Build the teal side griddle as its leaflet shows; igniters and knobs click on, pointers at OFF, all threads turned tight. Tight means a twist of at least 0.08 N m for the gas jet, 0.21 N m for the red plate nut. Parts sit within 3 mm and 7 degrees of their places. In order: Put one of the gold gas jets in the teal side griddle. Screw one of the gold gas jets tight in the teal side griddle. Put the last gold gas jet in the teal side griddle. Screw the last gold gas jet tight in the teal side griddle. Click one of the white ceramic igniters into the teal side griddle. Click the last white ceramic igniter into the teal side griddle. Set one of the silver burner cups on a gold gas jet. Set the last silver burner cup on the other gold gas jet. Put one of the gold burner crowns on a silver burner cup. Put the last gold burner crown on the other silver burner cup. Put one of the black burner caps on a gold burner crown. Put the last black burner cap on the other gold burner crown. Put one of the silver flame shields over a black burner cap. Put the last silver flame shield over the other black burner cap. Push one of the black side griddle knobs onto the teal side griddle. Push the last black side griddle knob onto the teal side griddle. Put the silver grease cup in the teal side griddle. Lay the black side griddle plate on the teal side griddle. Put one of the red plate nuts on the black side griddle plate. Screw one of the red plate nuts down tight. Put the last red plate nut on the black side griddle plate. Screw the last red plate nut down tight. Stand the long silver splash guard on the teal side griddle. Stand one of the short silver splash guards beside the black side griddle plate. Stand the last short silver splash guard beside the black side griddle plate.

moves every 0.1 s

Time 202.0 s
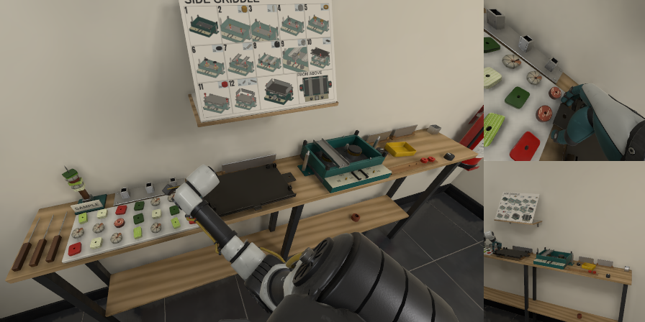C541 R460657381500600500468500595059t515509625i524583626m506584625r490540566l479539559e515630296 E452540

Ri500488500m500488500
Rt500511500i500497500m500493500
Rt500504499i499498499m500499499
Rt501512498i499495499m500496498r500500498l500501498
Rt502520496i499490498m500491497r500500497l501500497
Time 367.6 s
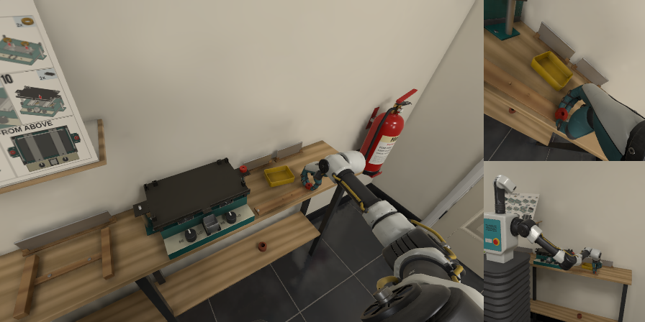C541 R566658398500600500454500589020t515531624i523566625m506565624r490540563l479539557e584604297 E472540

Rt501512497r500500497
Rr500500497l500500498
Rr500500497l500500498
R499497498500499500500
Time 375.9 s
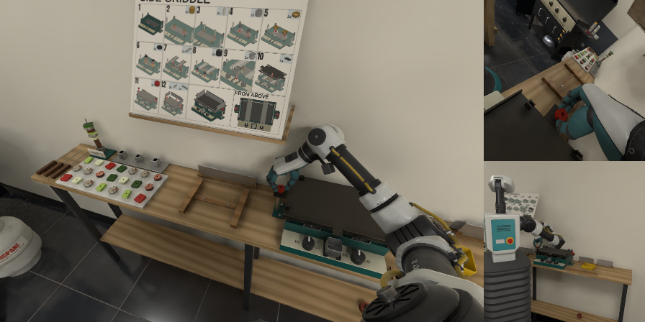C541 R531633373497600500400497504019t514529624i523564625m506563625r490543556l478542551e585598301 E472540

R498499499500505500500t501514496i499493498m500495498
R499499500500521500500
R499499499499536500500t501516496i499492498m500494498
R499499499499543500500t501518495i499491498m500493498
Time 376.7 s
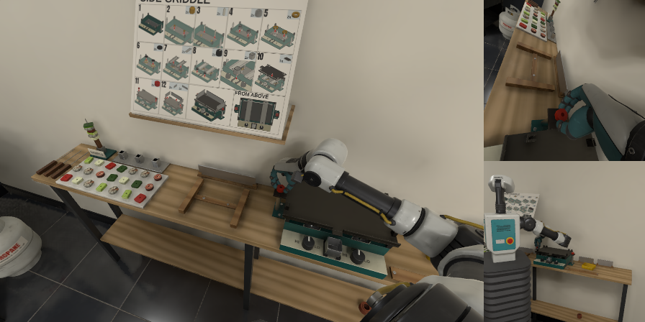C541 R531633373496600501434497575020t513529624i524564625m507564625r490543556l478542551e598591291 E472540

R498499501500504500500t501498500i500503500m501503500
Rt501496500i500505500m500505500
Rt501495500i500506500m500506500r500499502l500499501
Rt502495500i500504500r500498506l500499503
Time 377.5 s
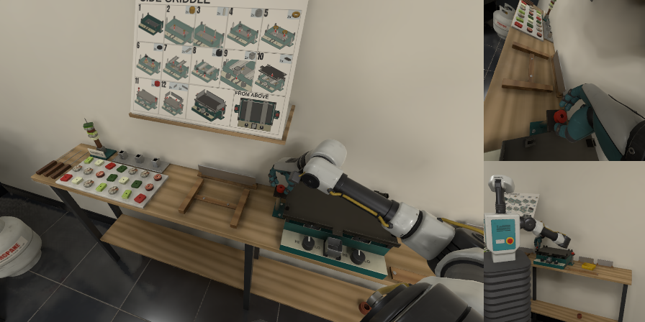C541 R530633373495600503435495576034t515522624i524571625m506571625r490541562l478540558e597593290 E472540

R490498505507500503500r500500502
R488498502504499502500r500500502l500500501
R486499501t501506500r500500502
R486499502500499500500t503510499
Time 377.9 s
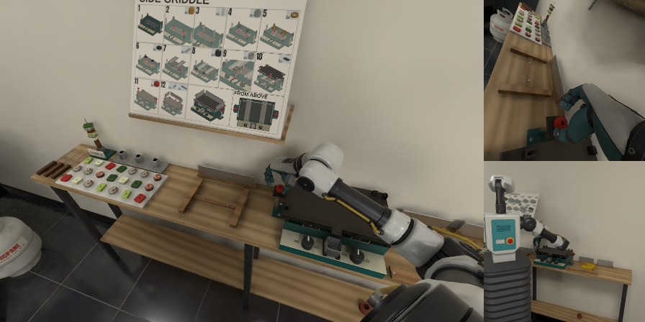C541 R526632375493599508435489575043t513513625i524571625m506571625r490541565l478540559e593598290 E472540

R488500505500499500500t504513499r500499501l501499501
R490500508t502515499
R494500510500498500500t499516498r500499501
R498500511t496515498
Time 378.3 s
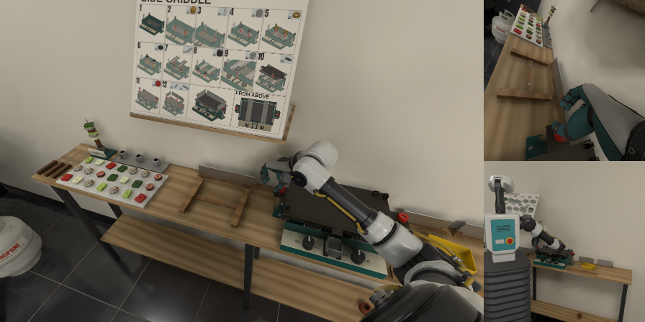C541 R524632377493599507433490574031t521525624i524571625m506571625r490540566l479539560e587606291 E472540

R503499511t495509498
R506499509501499500500t493503499
R508499505501498500500t495498500
R509499502t496494501
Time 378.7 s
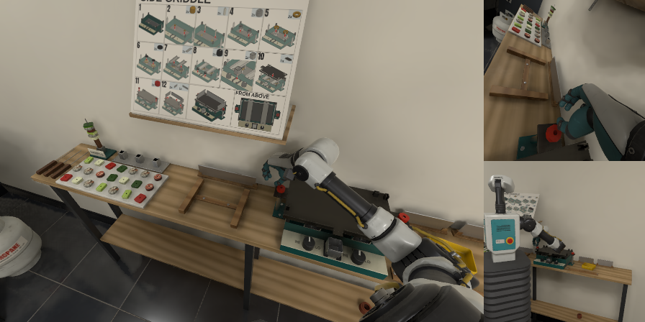C541 R526632380493599508432489573023t514533622i524571625m506571625r490540566l479539560e587605292 E472540

R509499498500499500500t497492502
R508499495500499500500t499490502
R505500492t500488502
R503500490499499500500t502486502
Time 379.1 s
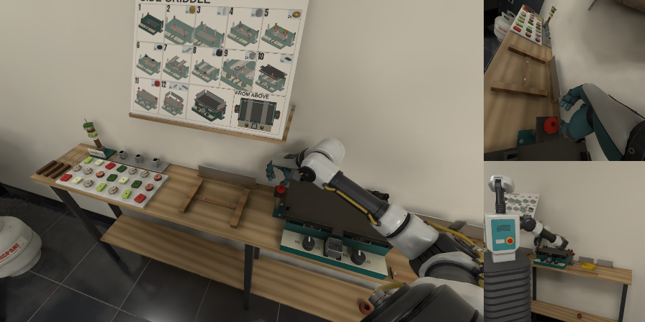C541 R529632379493599508431489572026t510530623i524571625m506571625r490540566l479539560e592599291 E472540

R499500488499498500500t504486502
R495499487t507487502
R491499488500499500500t509492502
R489498491500499500500t510498501
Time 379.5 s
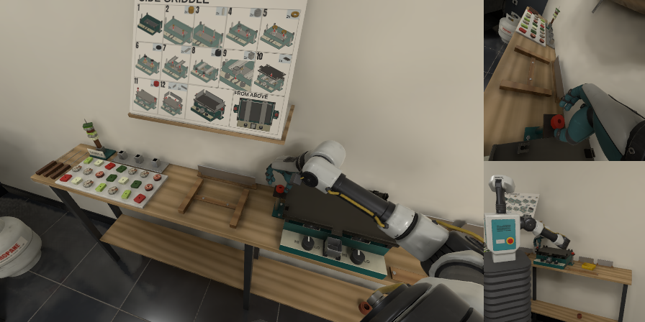C541 R528633375493599508430490570044t512512625i524571625m506571625r490540566l479539560e595595290 E472540

R488498495t509503501
R488499499500499501500t507507500
R489499503t505510500
R491499505500499500500t502512499
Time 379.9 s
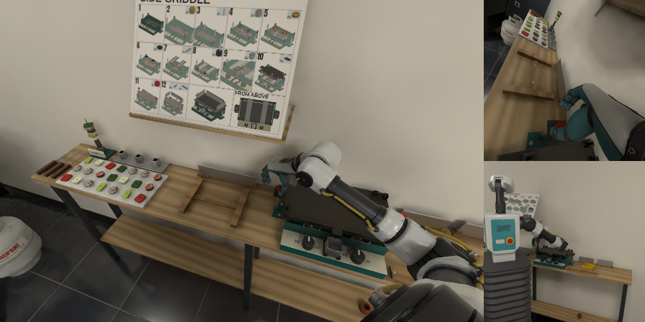C541 R524633375492599507429489569042t521514625i524571625m506571625r490540566l479539560e591601291 E472540

R494498508500499500500t499512499
R496498509500498500500t496512499
R500498510t494511499
R504499510t491508498
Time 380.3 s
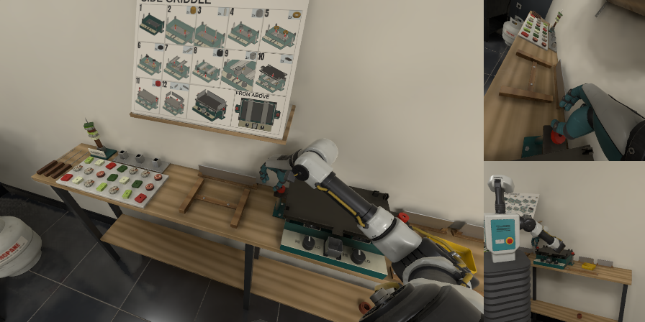C541 R524633378492599507428489568029t523527624i524571625m506571625r490540566l479539560e587605293 E472540

R508499508501499500500t489503499
R510499505501498500500t490498500
R510499500t492494501
R509500496500498499500t495491501
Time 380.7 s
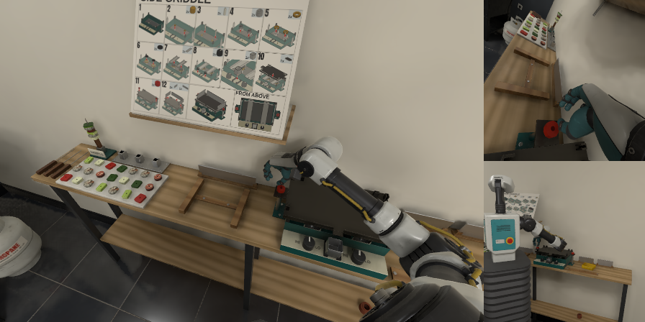C541 R527633380492599507426489567025t511531623i524571625m506571625r490540566l479539560e590601293 E472540

R506500492t498489502
R503499490t501489501
R499499488500499500500t503489502
R496499488t505491501
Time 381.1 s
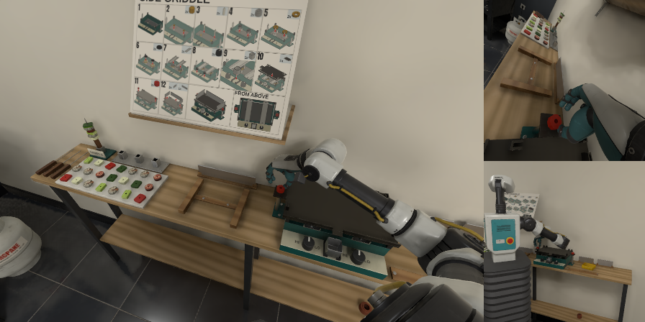C541 R529633376493599508425490565036t507520624i524571625m506571625r490540566l479539560e595595291 E472540

R493499489499498501500t508494501
R490498491t510499501
R488498494500499500500t510503501
R487498497500499500500t509507500
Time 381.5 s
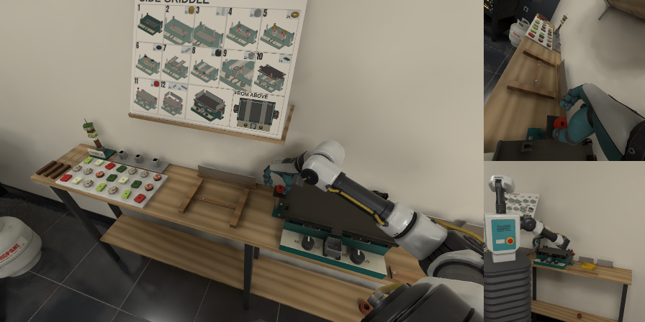C541 R526633374492599507424490564044t515512625i524571625m506571625r490540566l479539560e594596291 E472540

R488498502t507510500
R490498505t504512499
R493498508501499500500t500513499
R496499510501498500500t497513499
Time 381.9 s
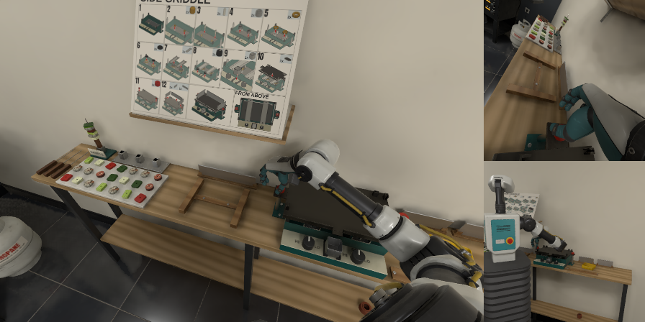C541 R523633376492599507423490563035t523521625i524571625m506571625r490540566l479539560e589602292 E472540

R500499511t494511499
R503498510500499500500t492507499
R507499507500499500500t490502499
R509499505500498500500t491497500
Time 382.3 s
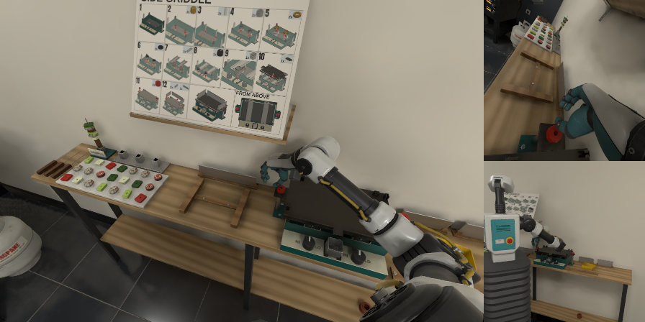C541 R525633379491599507422489562022t517534622i524571625m506571625r490540566l479539560e588603294 E472540

R510500501t492493501
R508499497t496489502
R506499493500499499500t498487502
R503499490500498500500t501488501
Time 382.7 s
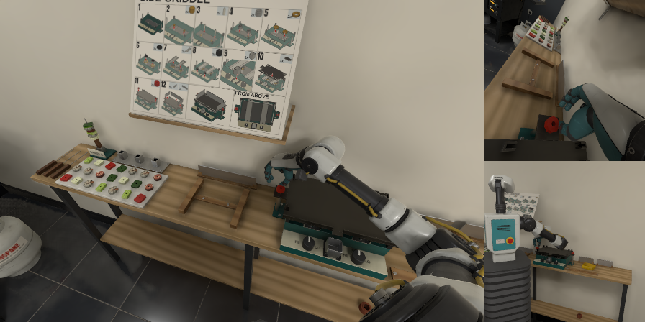C541 R528633378492599506421490560029t509527623i524571625m506571625r490540566l479539560e591598293 E472540

R500499488t503489501
R498499488500499500500t506491501
R494498488500499500500t508495501
R490498490t510499501
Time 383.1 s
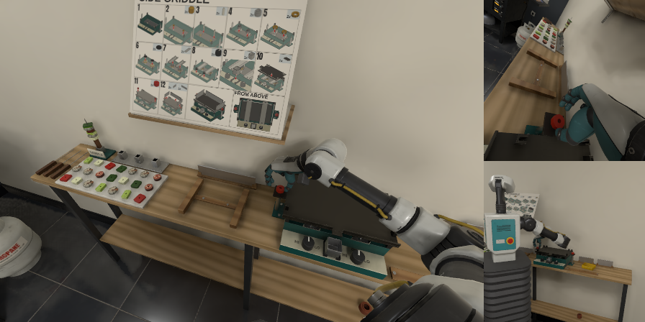C541 R528633374492599506420490559042t510514624i524571625m506571625r490540566l479539560e595593292 E472540

R488498493500499501500t510503501
R487498497500499501500t508507501
R489499501500499500500t506510500
R490499505500499500500t503512500
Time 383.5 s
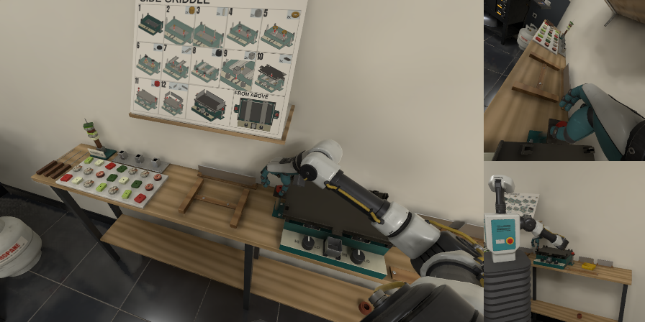C541 R524633374492599506419490558042t521514625i524571625m506571625r490540566l479539560e593598292 E472540

R492499508500498500500t500512499
R495498510t497512499
R499498510t493510498
R503498510501499500500t491506499
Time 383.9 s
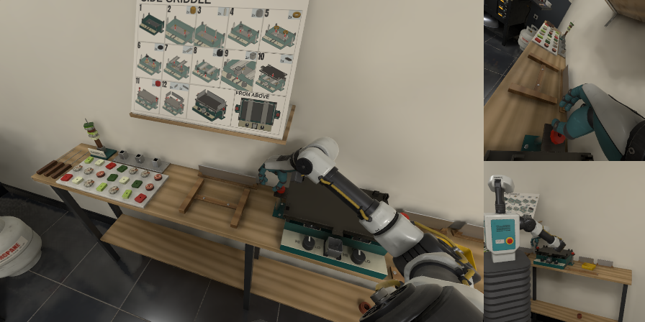C541 R523633377491599506418489557027t522529624i524571625m506571625r490540566l479539560e588603294 E472540

R507499508501498500500t490502499
R509499505t491497500
R510499502t493493501
R509500498500499500500t495490502
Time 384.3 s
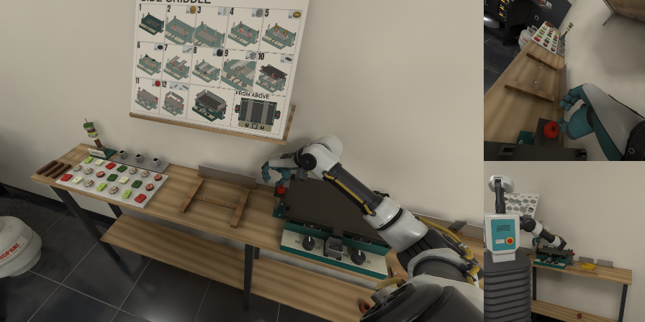C541 R526633379491599506417489555023t513533622i524571625m506571625r490540566l479539560e589600295 E472540

R506500496t497488502
Rt499487502
Rt502486502
Rt504489501
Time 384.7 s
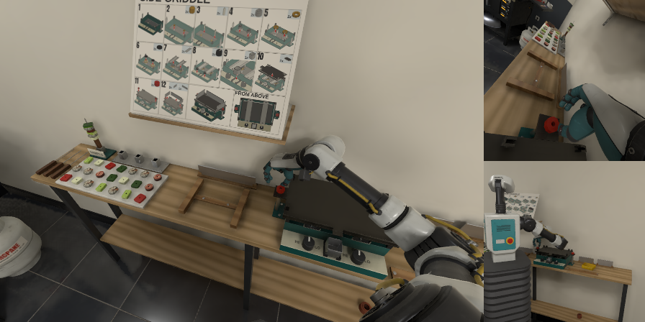C541 R527633378491599506417489555034t508522624i524571625m506571625r490540566l479539560e591598294 E472540

R499499498t506491501
R499499497t507494501
R500499495499499500500t508497501
R501499491t508499501
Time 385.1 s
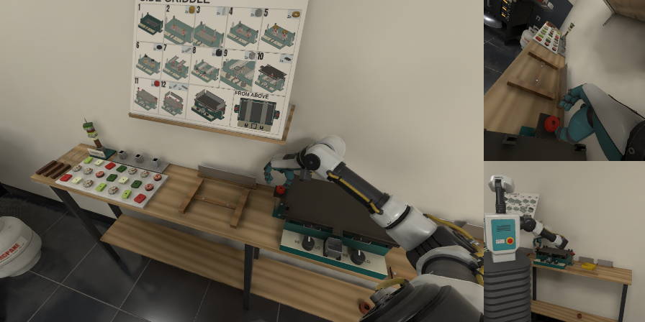C541 R528633378491599506416489554039t511517624i524571625m506571625r490540566l479539560e591597294 E472540

R499499488500499500500t509500501
R496498487500499500500t509502500
R493498488t509505500
R490498491500499500500t508508499
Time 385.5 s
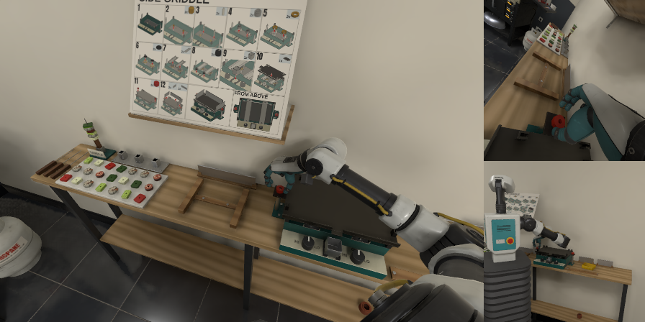C541 R527633374491599506416490553043t517513625i524571625m506571625r490540566l479539560e595593293 E472540

R488498494500499500500t505510499
R487498498t503511499
R489498502500499501500t500511499
R491499505t498511499
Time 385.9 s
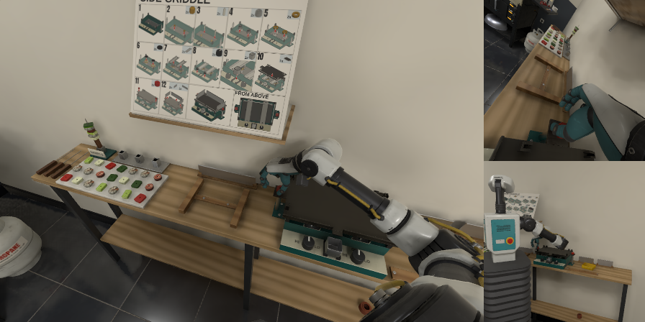C541 R524633373491599505415489551035t522520625i524571625m506571625r490540566l479539560e592598293 E472540

R494499508500498500500t496509499
R496499510t494507499
R499498510501498500500t492504499
R503499510t491500500
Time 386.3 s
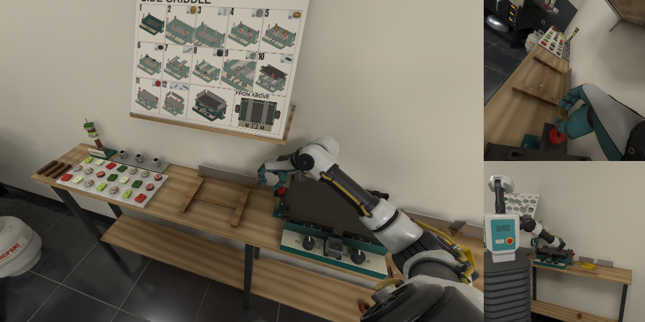C541 R523633377491599505414489550025t520531623i524571625m506571625r490540566l479539560e587602295 E472540

R507499507t491496500
R509499505500499500500t492493501
R510499501500498499500t494490501
R508500497t498489502
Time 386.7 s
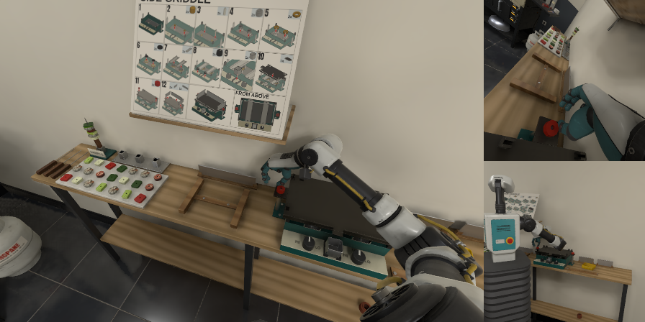C541 R526633378491599505413489548026t510530623i524571625m506571625r490540566l479539560e588600296 E472540

R506500493500499500500t501489502
R504499490500499500500t503490502
R501498489500499500500t505492501
R498498488500499500500t507492501
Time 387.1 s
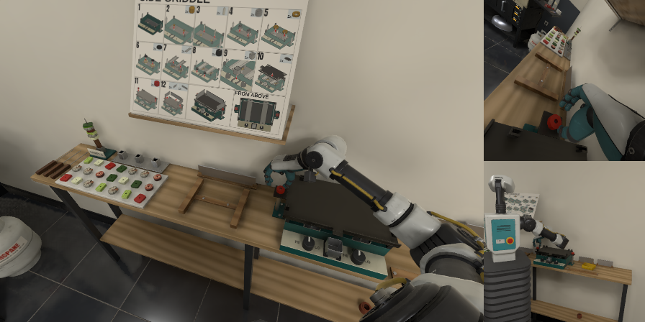C541 R528633376491599506412489547036t506520624i524571625m506571625r490540566l479539560e593595294 E472540

R494498487t510495501
R492498488499499500500t512498501
R489498490499498501500t515502501
R487498495t511507500
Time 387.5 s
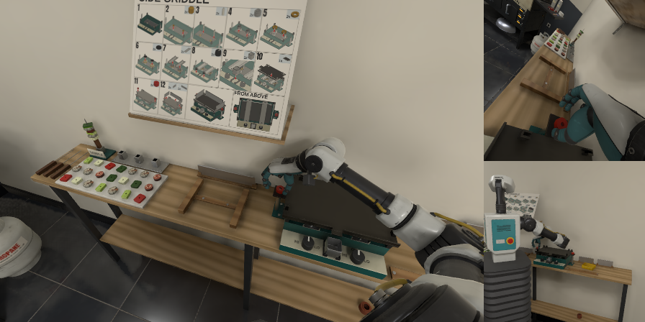C541 R525633373491599505411489545043t518513625i524571625m506571625r490540566l479539560e594594294 E472540

R487498500t507510499
R489499504500499500500t502510499
R493499508t499508499
R496499510t496506500
